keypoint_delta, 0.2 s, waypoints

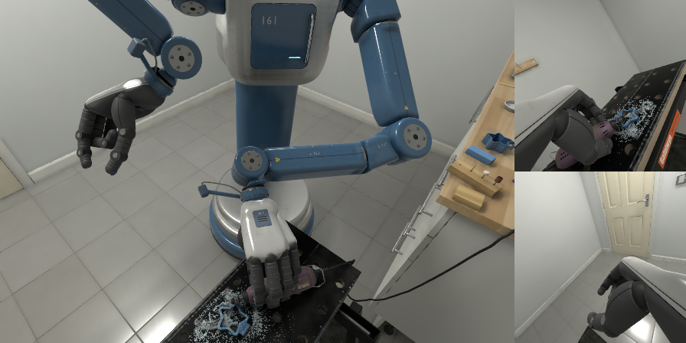R -314 398 428, -19 67 -71, -93 11 35, 27, tips 22 32 177, 21 100 178, 9 62 106, -14 57 94, -31 55 85. L 24 618 263, 7 90 -43, -26 43 86, 39, tips 23 -37 176, 29 -96 178, 5 -99 178, -18 -98 173, -39 -96 155. Camera 1433, 2 70 72, 100 -3 0

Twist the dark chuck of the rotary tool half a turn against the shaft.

R500500500497500502505499498t500499500i500500500m500500500r500500499l501500500 L501499500503494487495507513t501474492i500512497m500509498r500504500l500501500
